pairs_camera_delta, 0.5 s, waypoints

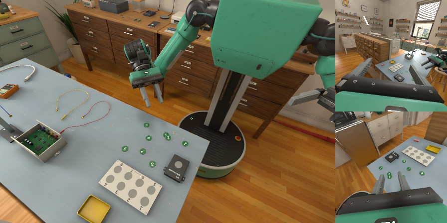R -48 -35 585, 34 93 -9, -89 29 -35, 39. L 314 14 329, -96 23 -18, -29 -64 71, 110. Camera 537, 5 -68 -73

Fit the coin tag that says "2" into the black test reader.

R: position x=+42 y=+78 z=+22 rotation rx=+2.2 ry=-1.7 rz=-1.0 | L: position x=+0 y=+0 z=+0 rotation rx=-0.1 ry=+0.0 rz=+0.0
